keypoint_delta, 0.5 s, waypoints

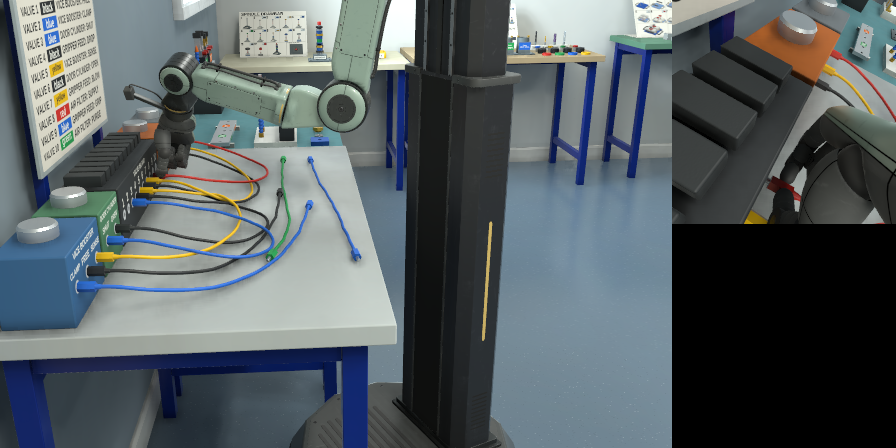R -397 459 1548, -20 95 -23, -10 22 97, 0, tips 21 41 129, 24 67 131, 8 54 75, -14 52 67. Base. Camera 1357, 0 35 94, 100 1 0

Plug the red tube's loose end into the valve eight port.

R497500500499501504500499495t500499500i500501500m500500500r500500500 B500500500
